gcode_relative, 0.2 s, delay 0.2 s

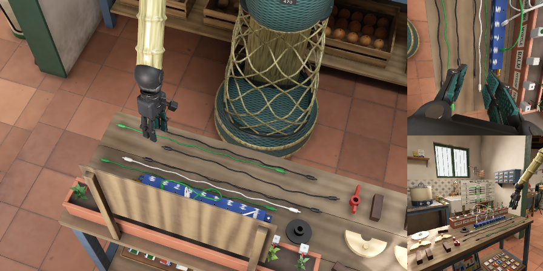R 756 -371 965, 23 5 -97, 89 -42 19, 44. Base. Camera 1556 -59 2308, -51 -10 -85, -18 98 0

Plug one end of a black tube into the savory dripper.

G91 G1 X8.1 Y-4.9 Z-29.9 A-1.9 B4.8 C5.6 S44.1
